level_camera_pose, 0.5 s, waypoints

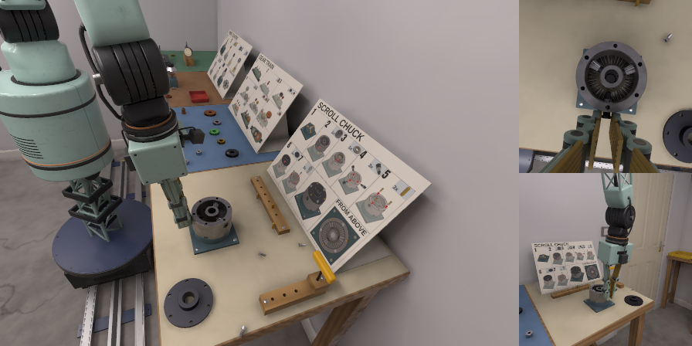R -140 471 407, 11 99 4, 34 0 -94, 14. Base. Camera 1419, 6 62 78, 100 -9 0
R465618352511599504534500406014 B500500500

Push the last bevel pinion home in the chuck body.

R464617351511599504534500406029
